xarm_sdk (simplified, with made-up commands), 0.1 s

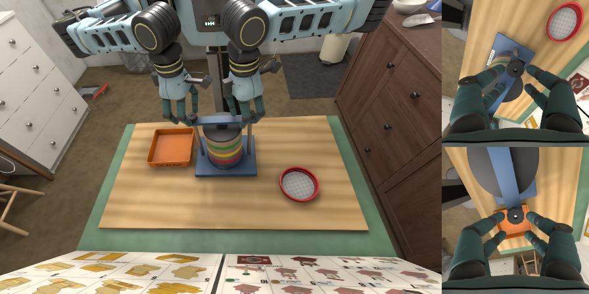R 464 -107 1022, 0 0 -100, 97 -23 0, 33, tips 19 -24 132, 19 25 131, -19 24 131, -19 -24 131. L 477 51 1022, 0 0 -100, 89 45 0, 33, tips 19 25 131, 19 -24 131, -19 -24 131, -19 24 131. Base. Camera 853 37 1404, -58 -9 -81, -3 100 -9
right.set_servo_cartesian([463.8, -107.1, 1021.7, 179.8, 0.0, 76.5])
right.set_gripper_position(249)
right.move_thumb(18.7, -24.1, 131.5)
right.move_index(18.6, 24.8, 131.1)
right.move_middle(-18.6, 24.1, 131.0)
right.move_ring(-18.6, -24.1, 131.0)
left.set_servo_cartesian([477.0, 51.1, 1021.9, 179.9, -0.1, 116.7])
left.set_gripper_position(250)
left.move_thumb(18.6, 24.8, 131.0)
left.move_index(18.6, -24.3, 131.2)
left.move_middle(-18.6, -24.3, 131.2)
left.move_ring(-18.6, 24.2, 131.2)
base.move(0.0, 0.0, 0.0)

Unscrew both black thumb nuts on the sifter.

right.set_servo_cartesian([454.1, -101.1, 1021.1, 179.9, 0.0, 40.0])
right.set_gripper_position(245)
right.move_thumb(18.7, -24.0, 131.5)
right.move_index(18.6, 25.1, 131.2)
right.move_middle(-18.6, 24.1, 131.1)
right.move_ring(-18.6, -23.6, 130.3)
left.set_servo_cartesian([465.1, 49.0, 1021.4, 180.0, -0.1, 80.2])
left.move_index(18.6, -24.2, 131.2)
left.move_middle(-18.6, -24.0, 131.3)
left.move_ring(-18.6, 23.7, 130.8)
base.move(-0.1, -0.1, 0.0)
